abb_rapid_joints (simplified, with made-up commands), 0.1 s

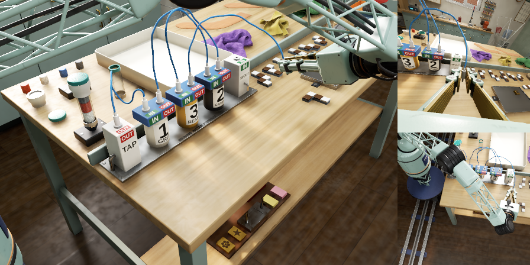R joints 38 68 54 55 96 44, 923 -338 162, 20 88 -43, 98 -17 10, 12. Torso joints 102. Camera 98 -810 641, 55 57 -61, 69 -72 -5
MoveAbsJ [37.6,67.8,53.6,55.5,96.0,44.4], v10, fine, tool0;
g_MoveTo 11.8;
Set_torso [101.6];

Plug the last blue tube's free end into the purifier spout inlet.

MoveAbsJ [38.7,69.5,58.2,66.9,100.6,44.8], v500, fine, tool0;
g_MoveTo 0.4;
